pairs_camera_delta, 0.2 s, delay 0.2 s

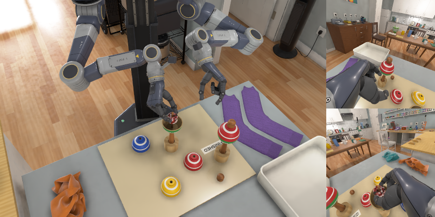R 33 25 1013, 59 73 35, -51 67 -55, 18, tips 15 25 124, 15 70 125, 6 45 63, -10 42 56, -22 42 51. L 176 -35 1026, -26 96 12, -93 -28 22, 29, tips 15 -17 124, 15 -77 126, 7 -44 74, -10 -41 66, -22 -39 59. Base. Camera 1016, 0 -64 -77

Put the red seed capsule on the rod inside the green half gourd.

R: position x=-1 y=+23 z=+28 rotation rx=+0.0 ry=+0.0 rz=+0.0 grip=-15 thumb thumb_x=+1 thumb_y=+13 thumb_z=-3 index index_x=+2 index_y=-13 index_z=-3 middle middle_x=+0 middle_y=+0 middle_z=+0 ring ring_x=+0 ring_y=+0 ring_z=+1 little little_x=+0 little_y=+0 little_z=+0 | L: position x=+0 y=+0 z=+0 rotation rx=+0.0 ry=+0.0 rz=+0.0 grip=+1 thumb thumb_x=+0 thumb_y=+0 thumb_z=+0 index index_x=-1 index_y=+0 index_z=+0 middle middle_x=+0 middle_y=+0 middle_z=+0 ring ring_x=+0 ring_y=+0 ring_z=-1 little little_x=+0 little_y=+0 little_z=+0 | base forward=+0 left=+0 turn_left=+0.0
